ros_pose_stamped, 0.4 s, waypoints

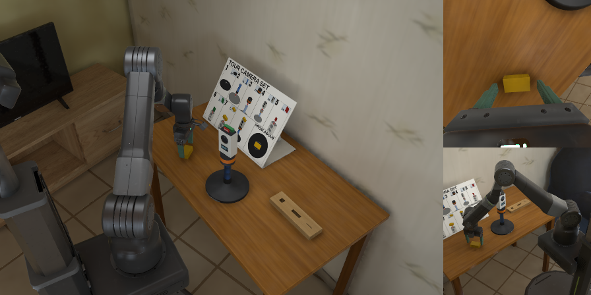R 416 441 36, 0 0 -100, -74 -68 0, 84. Base. Camera -45 -709 1165, 35 65 -68, 88 -48 0
pose: {position: {x: 0.4161, y: 0.4409, z: 0.0364}, orientation: {x: 0.915, y: -0.403, z: 0.001, w: 0.002}}
gripper: {position: 0.0838}
base: {forward: 0.0000, left: 0.0000, turn_left: 0.000}

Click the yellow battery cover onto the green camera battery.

pose: {position: {x: 0.4168, y: 0.4414, z: 0.0185}, orientation: {x: 0.914, y: -0.405, z: -0.003, w: 0.001}}
gripper: {position: 0.0657}
base: {forward: 0.0001, left: 0.0000, turn_left: 0.000}
